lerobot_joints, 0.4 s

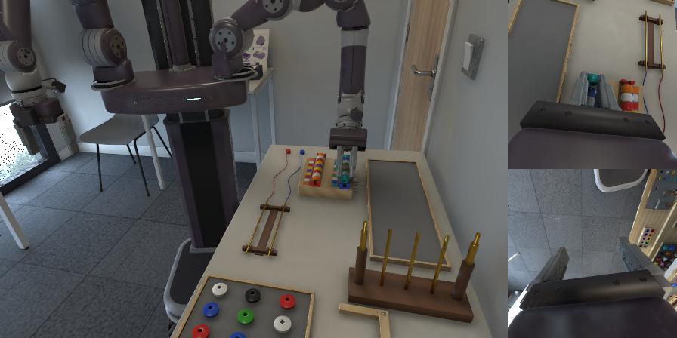R joints 17 1 37 118 0 23 -17, 316 -266 204, 0 0 -100, 0 100 0, 94. L joints 76 57 16 105 88 45 2, 294 476 70, 69 -18 -71, -24 -97 1, 21. Torso joints 778. Base. Camera 1039 290 519, -87 -6 -49, -3 100 -8
{"right_j1.pos": 16.9, "right_j2.pos": 1.2, "right_j3.pos": 37.3, "right_j4.pos": 118.4, "right_j5.pos": 0.1, "right_j6.pos": 23.2, "right_j7.pos": -17.0, "right_grip.pos": 100, "left_j1.pos": 76.2, "left_j2.pos": 57.3, "left_j3.pos": 16.2, "left_j4.pos": 105.4, "left_j5.pos": 88.5, "left_j6.pos": 45.2, "left_j7.pos": 1.9, "left_grip.pos": 22, "t1.pos": 777.8, "forward.pos": 0.0, "left.pos": 0.0, "turn_left.pos": 0.0}

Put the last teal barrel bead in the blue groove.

{"right_j1.pos": 16.9, "right_j2.pos": 1.2, "right_j3.pos": 37.3, "right_j4.pos": 118.4, "right_j5.pos": 0.1, "right_j6.pos": 23.2, "right_j7.pos": -17.0, "right_grip.pos": 100, "left_j1.pos": 76.5, "left_j2.pos": 58.9, "left_j3.pos": 16.5, "left_j4.pos": 104.1, "left_j5.pos": 88.7, "left_j6.pos": 45.1, "left_j7.pos": 1.3, "left_grip.pos": 19, "t1.pos": 777.8, "forward.pos": 0.0, "left.pos": -0.1, "turn_left.pos": 0.0}
